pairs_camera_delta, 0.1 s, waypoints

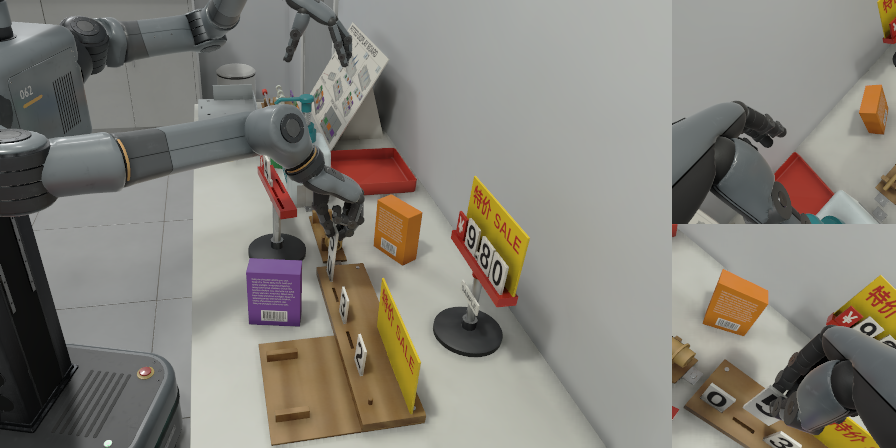R -1 9 987, -6 85 52, 97 -6 22, 0, tips 16 39 123, 24 55 125, 6 54 124, -13 40 60. L -40 -347 1185, -4 85 53, -100 -6 2, 96, tips 17 13 122, 29 -106 123, 6 -107 125, -18 -107 121. Camera 1483, 4 -85 -53

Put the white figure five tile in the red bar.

R: position x=-47 y=-79 z=+8 rotation rx=+0.6 ry=-1.5 rz=-4.4 grip=+1 thumb thumb_x=+3 thumb_y=+19 thumb_z=-7 index index_x=-1 index_y=-9 index_z=-3 middle middle_x=+0 middle_y=-8 middle_z=-4 ring ring_x=+0 ring_y=+0 ring_z=-2 | L: position x=-1 y=+0 z=+0 rotation rx=+0.0 ry=-0.2 rz=-0.2
